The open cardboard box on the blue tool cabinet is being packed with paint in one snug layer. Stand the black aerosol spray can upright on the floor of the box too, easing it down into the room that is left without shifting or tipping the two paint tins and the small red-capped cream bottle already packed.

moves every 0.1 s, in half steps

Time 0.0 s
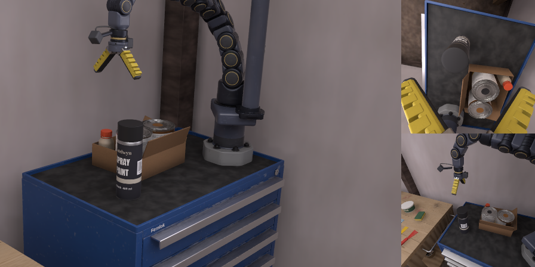C518 R454584618501600493417504556088e486530658

hold
hold
Re510490490
Re515484485
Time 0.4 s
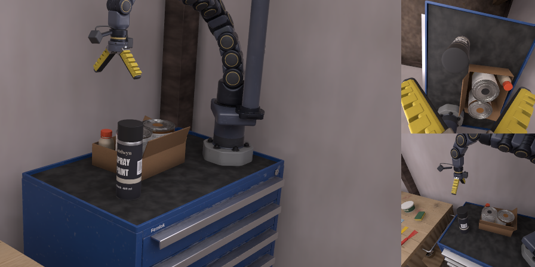C518 R454584618501600493417505556088e487529657

R500500500
Re508488491
hold
Re508486491
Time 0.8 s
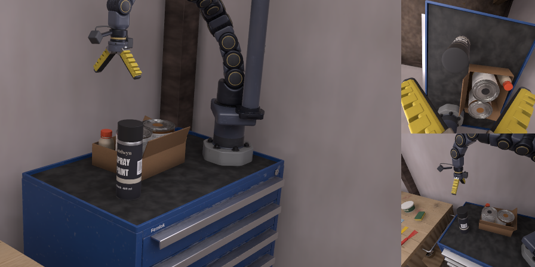C518 R454584618500600493417504556088e488526655

hold
Re503488495
R500498500
Re502488498
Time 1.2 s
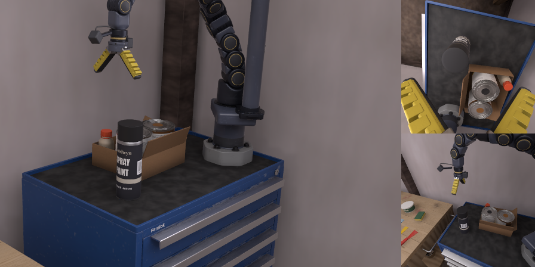C518 R454584618500600493417504556088e489524654

R506504501498500502500
R512512502495498503500
R519524506488496510500
R531536509481494512500e570502498
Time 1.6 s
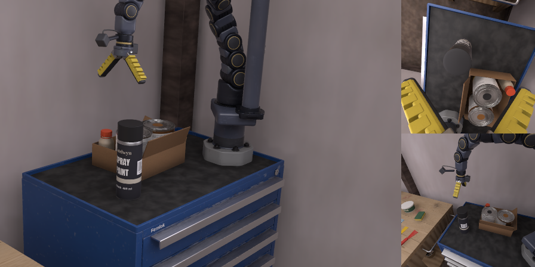C518 R458588619496599486416504554088e495522653

R534542513480494516500e578510498
R534544515478496518500e571510503
R532542515478496518500e548502514
R526540512480494516500e520494523
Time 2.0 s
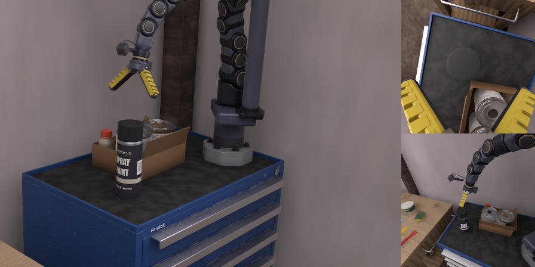C518 R464598622484594469414502550088e509523655

R523536505485494511500
R516526501492496507500
R506514501497498505500
hold
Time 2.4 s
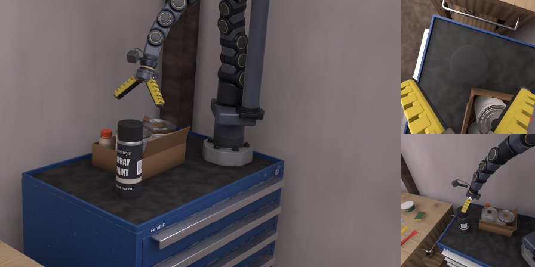C518 R467603623480591464412500548088e508523658

R500500500
hold
hold
R498510498
R495522493
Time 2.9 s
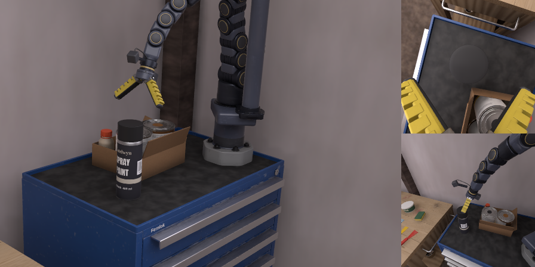C518 R467603623480591464412500548088e508523658

R491536486
R490548481
R490550481
R491540484
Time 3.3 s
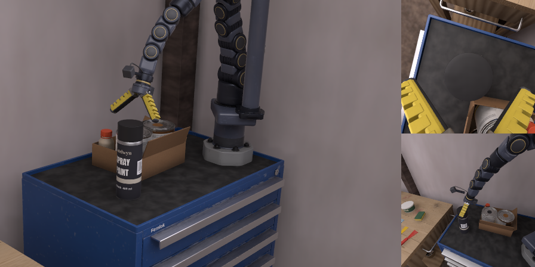C518 R465613619480591464412500548088e501529654

R494528489
R497516493
R498506498
hold
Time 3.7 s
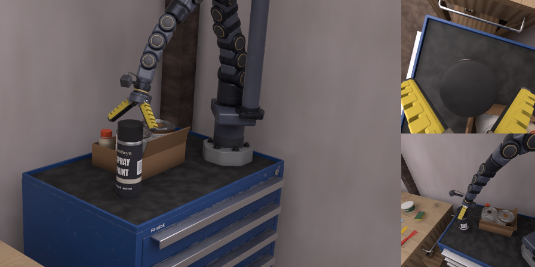C518 R464617618480591464412500548088e498532652

hold
R500498500498500500460
R500500500498500500460
R500500500500500500460
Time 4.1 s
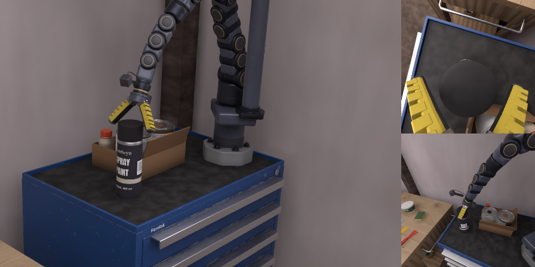C518 R464617618480591463412500548070e497531653

R500500500500500500460
R500498500500500500490
R500498500500500500490
R500498500500502500490
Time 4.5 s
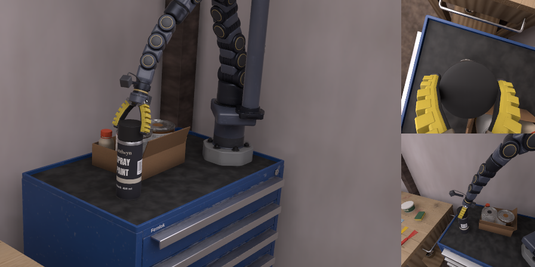C518 R464617618480591463412500548062e497532652

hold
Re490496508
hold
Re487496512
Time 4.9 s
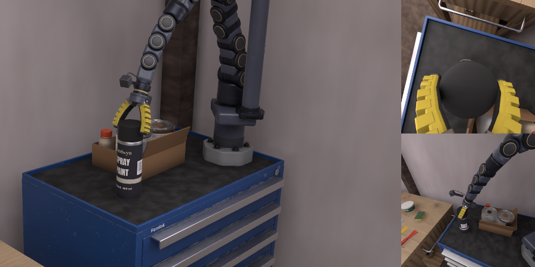C518 R464617617480591464413500549062e496531653

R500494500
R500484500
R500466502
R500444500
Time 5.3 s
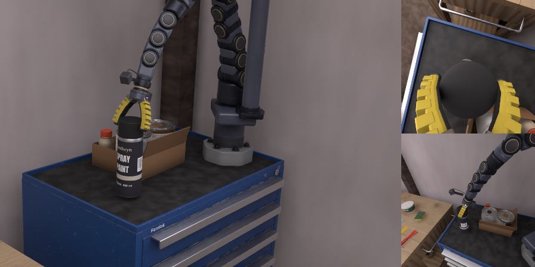C518 R464615618480591464413500549062e497529655

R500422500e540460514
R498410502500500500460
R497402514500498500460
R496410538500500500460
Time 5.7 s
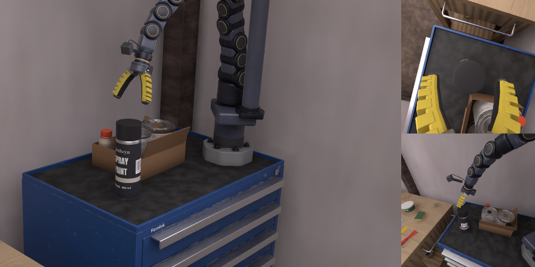C518 R464594619480591463412500548053e507519659

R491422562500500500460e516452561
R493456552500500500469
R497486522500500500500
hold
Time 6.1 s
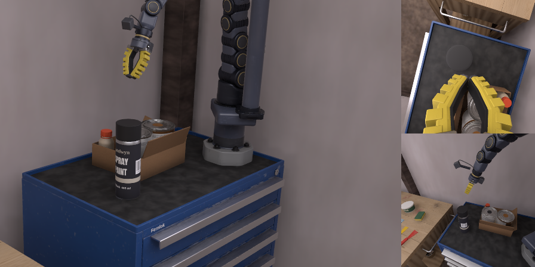C518 R463583628479591463413500549000e509512668

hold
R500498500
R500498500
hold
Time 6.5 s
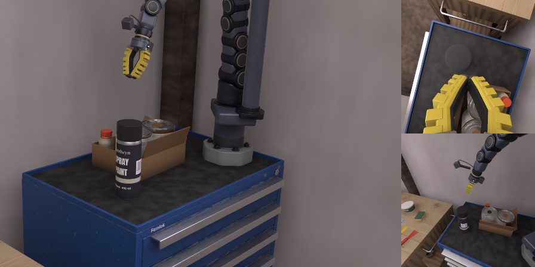C518 R463583628480591463413500548000e509512668

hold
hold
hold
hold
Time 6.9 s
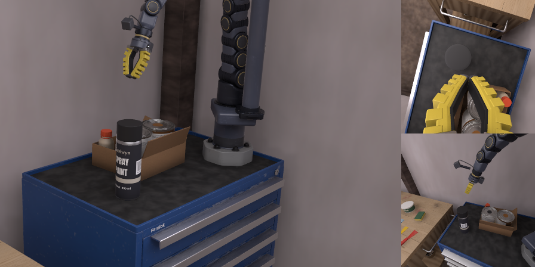C518 R463583628480591463413500548000e509512668

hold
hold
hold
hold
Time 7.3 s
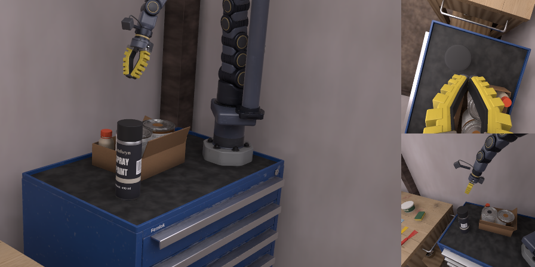C518 R463583628480591463413500548000e509512668

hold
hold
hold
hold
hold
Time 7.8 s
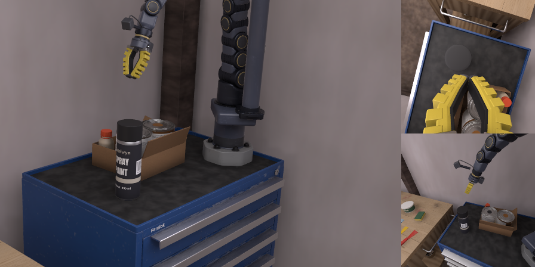C518 R463583628480591463413500548000e509512668

hold
R503510496500504500540
R508524493500506500540
R513544488500510500540
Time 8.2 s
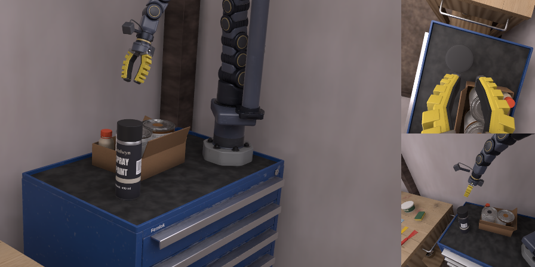C518 R464587627479591464414500551034e510514667

R518562483500516500540
R520566482500518500540
R514558482500516500531
R509546488500512500500
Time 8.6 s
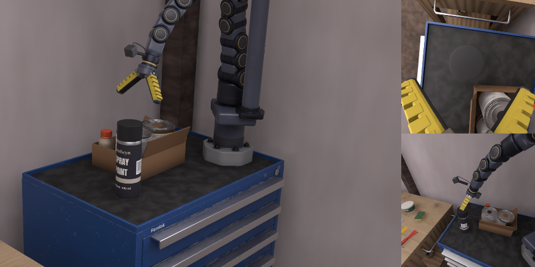C518 R467601623475591467421500561088e511520659

R504528493500508500500
R501512496
hold
hold
hold
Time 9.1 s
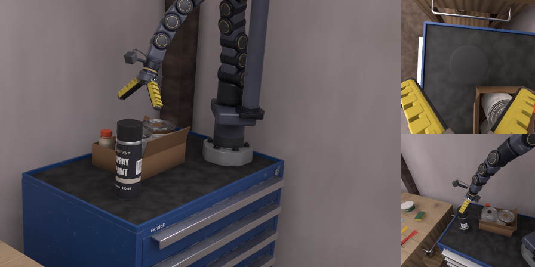C518 R468603623474591468423500563088e510523657

hold
R495516495
R490534488
R485548483
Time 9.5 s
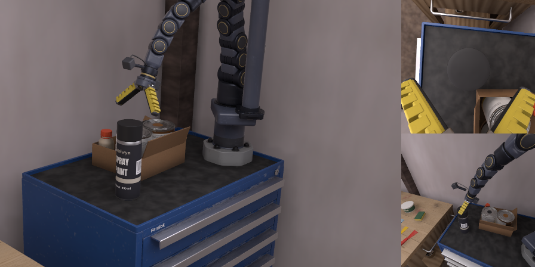C518 R466608621474591468423500563088e508525655

R484556480
R487544485
R493528492
R496512497
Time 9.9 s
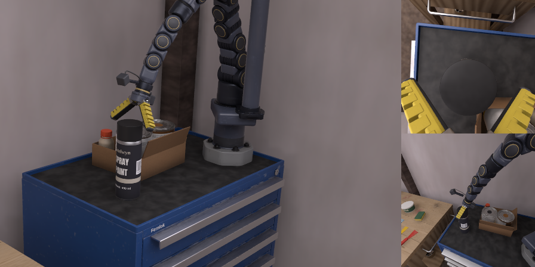C518 R464617618474591468422500563088e501531651

hold
R500500500
hold
R500500500500500500460
R500500500500500500460
R500500500500500500460
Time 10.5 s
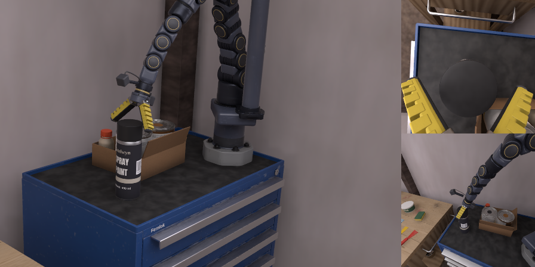C518 R464617618474591468422500563077e500531651

R500500500500500500460
R500498500500500500490
R500498500500500500490
R498498500500500500490
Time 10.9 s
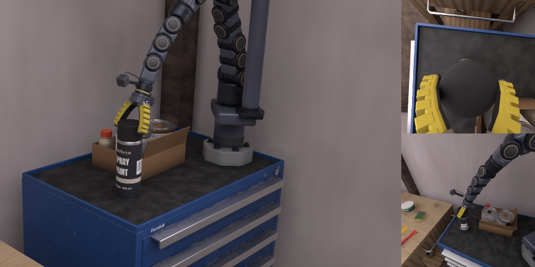C518 R464617618474591468422500563062e500531651

hold
hold
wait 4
R500496500
hold
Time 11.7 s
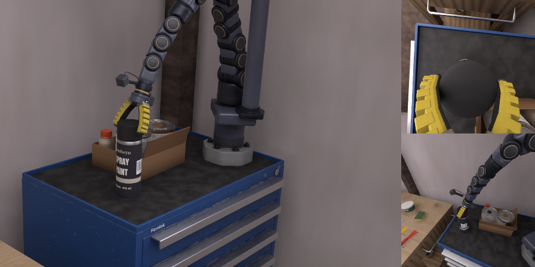C518 R463617618474591468422500563062e500531651

R500496500
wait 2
R500490500
R502482500
R500476500
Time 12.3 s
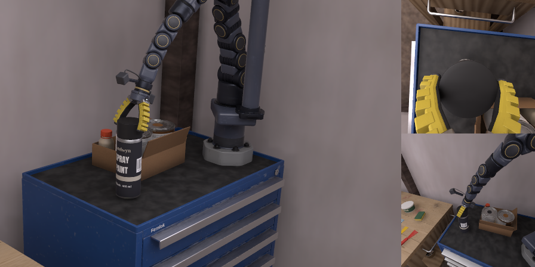C518 R463615618474591468422500563062e502531651

R500472500
R502480500
hold
hold
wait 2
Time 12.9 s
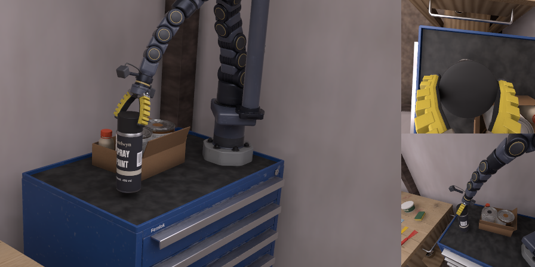C518 R464612618474591468422500563062e504529652

hold
R500500500
hold
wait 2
R500488500e499494506
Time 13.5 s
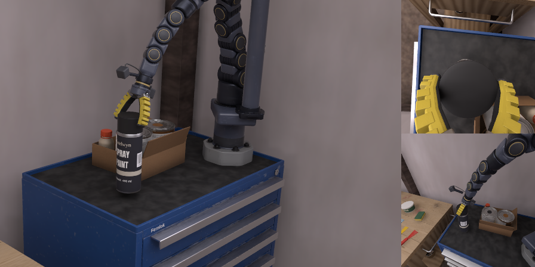C518 R464612618474591468422500563062e504529651

R500476500
R500458500
R500440502500498500500
R499420506500496500500
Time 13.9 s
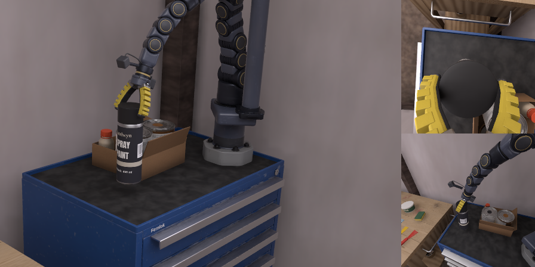C518 R464605618474591468422500563062e507525654

R499408516500494500500e524454534
R496414540500494500500e514450550
R491424563500494500500e507452563
R489446583500494500500e500460569
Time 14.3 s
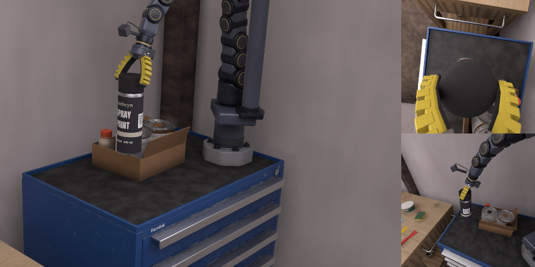C518 R462585626476591467419500559062e511514664

R487462593500494502500e494466578
R489482602502494500500e481472590
R488492604500492500500e479480590
R487498601500492500500e487490571
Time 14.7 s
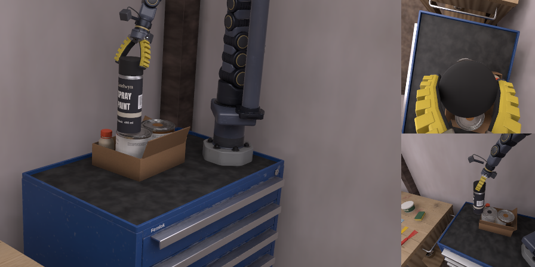C518 R460580648477591465416500555062e509508683

R487502603502494500500e495496552
R487502601500494500500e495498544
R485502599500494500500e490500537
R485504589e488502530
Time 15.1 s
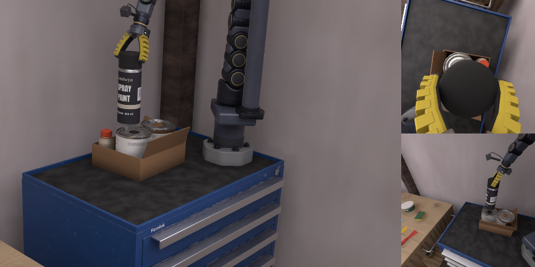C518 R457581671479591464414500551062e507507694

R490504576500496500500e486502526
R491502562500496500500e486502526
R492502547
R495502532
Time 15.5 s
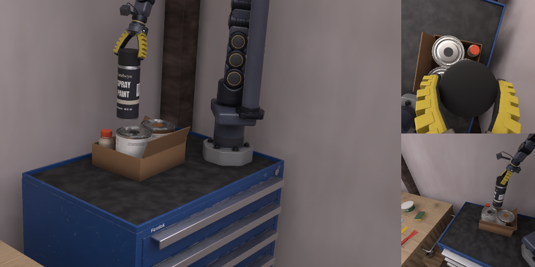C518 R455582685480591464413500549062e505508700

R498500520
hold
R500498502
hold
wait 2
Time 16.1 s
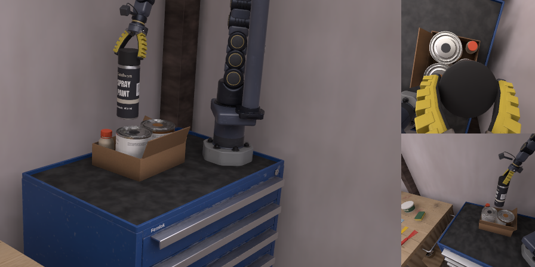C518 R454582688480591464413500549062e504508702

R500502500
R500510500500498500500
R500516500
R502522500
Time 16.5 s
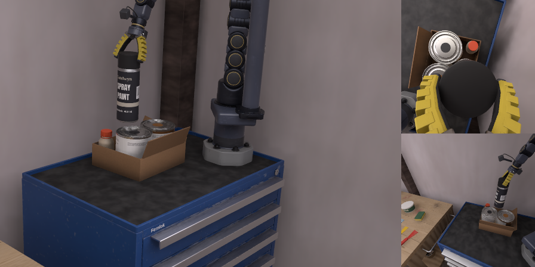C518 R454585688480591464412500548062e503509702

R502526500e489512492
R502528500
R502534500
R503542496
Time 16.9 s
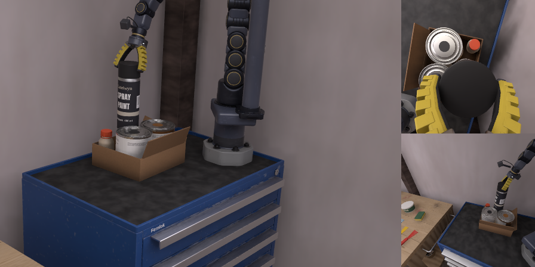C518 R455592688480591464412500548062e499512702

R502546498
R504548501
R502550500
R498548500
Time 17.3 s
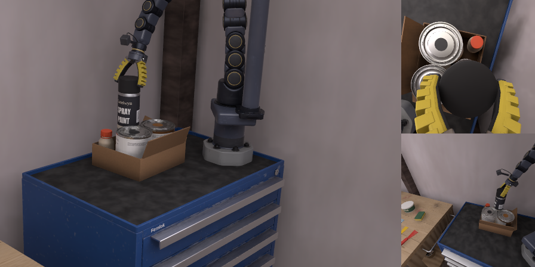C518 R455605687480591464412500548062e493517707

R498544500
R500542502
R502532502500500500500
R502522502
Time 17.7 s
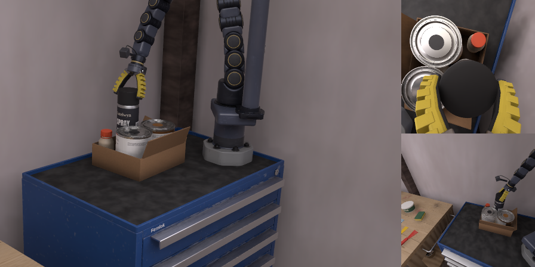C518 R455613687480591464412500548062e487523712

R500516502
R500512500
R500508500
R500504500
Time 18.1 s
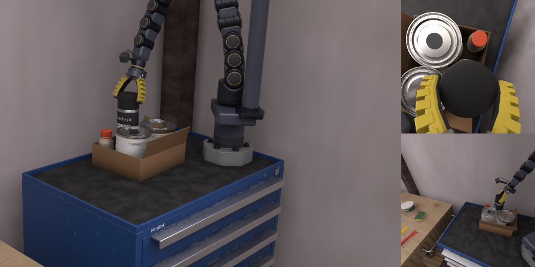C518 R455616688480591464412500548062e485526713

hold
hold
R500502500500500500523
hold
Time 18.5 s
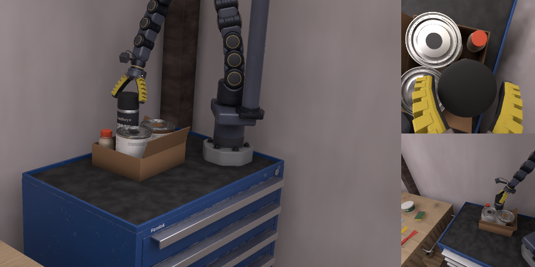C518 R455616688480591464412500548081e484526714

hold
hold
R502492502
R506476509
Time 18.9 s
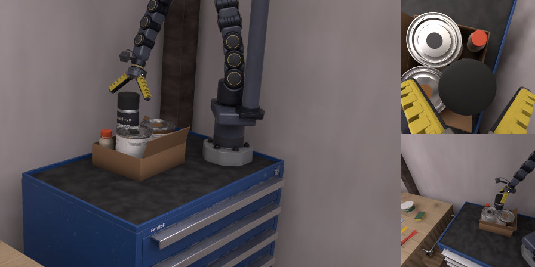C518 R455615688480591464412500548088e485526713

R510454519
R513432525
R515430526
R512450519
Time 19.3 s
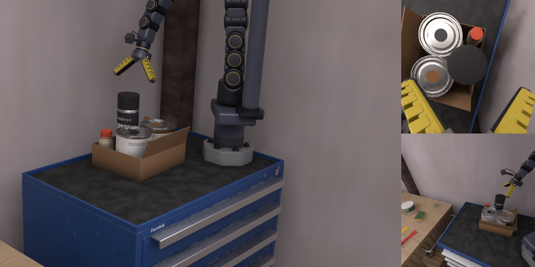C518 R458601693479591464412500548088e496516710

R508472512
R501490504
R500498500500498500500
hold
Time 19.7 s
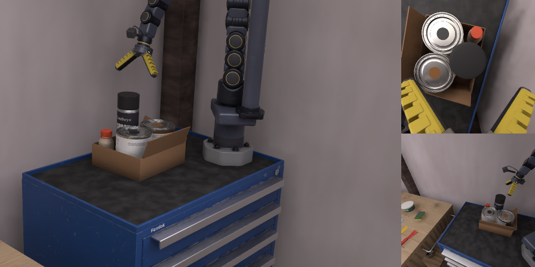C518 R458599694480591464412500548088e498514709

hold
hold
hold
hold
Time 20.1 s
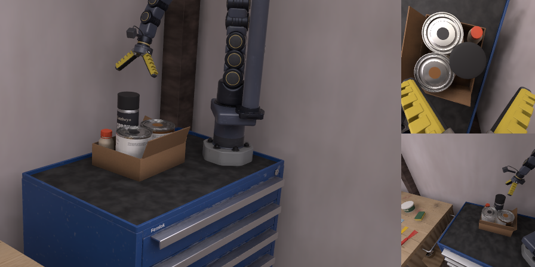C518 R458599694480591464412500548088e498514709

hold
hold
hold
hold
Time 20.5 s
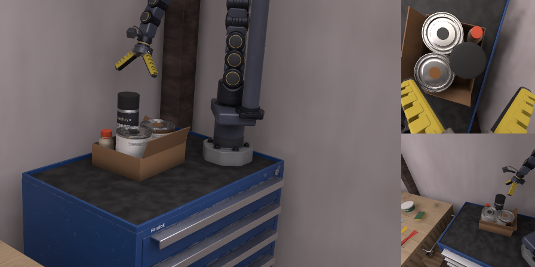C518 R458599694480591464412500548088e498514709

done
